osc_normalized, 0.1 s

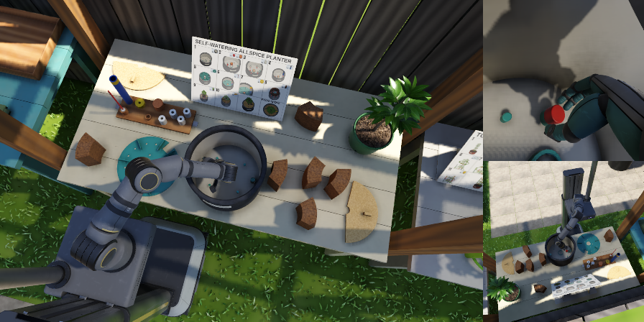R 449 -224 45, 0 -3 -100, 51 86 -3, 36, tips 13 15 104, 18 63 105, 3 63 106. Base. Camera 128 -434 1395, 27 7 -96, 23 -97 0

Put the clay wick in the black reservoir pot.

[0.001, 0.000, 0.124, 0.000, 0.000, 0.000, 0.10, 0.000, 0.000, 0.000, 0.000, 0.000, 0.000, 0.000, 0.000, 0.000, 0.000, 0.000, 0.000]
